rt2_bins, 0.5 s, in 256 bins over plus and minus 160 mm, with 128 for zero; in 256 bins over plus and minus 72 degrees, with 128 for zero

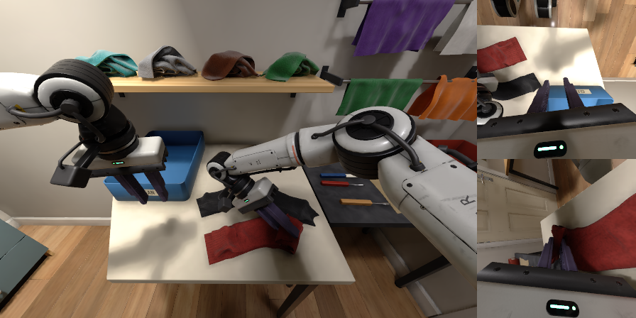R 375 -141 31, -38 -71 -59, 28 52 -81, 16. L 408 206 141, 16 3 -99, -16 99 0, 36. Base. Head 0 38. Camera 156 0 451, 79 0 -61, 0 -100 0

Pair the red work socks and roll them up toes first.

0 120 114 126 126 128 128 223 128 128 128 128 128 128 183 128 128 128 128 128
